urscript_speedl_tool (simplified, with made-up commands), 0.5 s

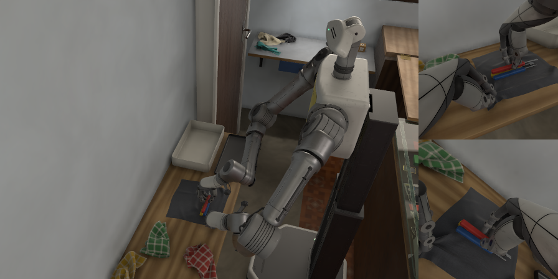R 3 1330 1100, -1 100 0, -97 -1 25, 9, tips 16 37 134, 25 63 135, 6 62 135, -11 59 131. L 46 1342 989, 7 91 42, 96 5 -28, 0, tips 18 -46 133, 26 -56 136, 6 -54 135, -11 -55 131. Base. Camera 1371, 1 66 75, 100 -1 0

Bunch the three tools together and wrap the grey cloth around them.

right: speedl(in_tool([0.002, 0.001, 0.011, 0.02, 0.00, -0.06]), a=5)
right: rq_move(255)
right: set_thumb([0.000, 0.000, 0.000])
right: set_index([0.000, 0.000, 0.000])
right: set_middle([0.000, 0.000, 0.000])
right: set_ring([0.000, 0.000, 0.000])
left: speedl(in_tool([0.000, 0.000, 0.000, 0.00, 0.00, 0.00]), a=5)
left: rq_move(255)
left: set_thumb([-0.002, 0.003, 0.000])
left: set_index([0.000, 0.000, 0.000])
left: set_middle([0.000, 0.000, 0.000])
left: set_ring([0.000, 0.000, 0.000])
set_base([0.000, 0.000, 0.000])
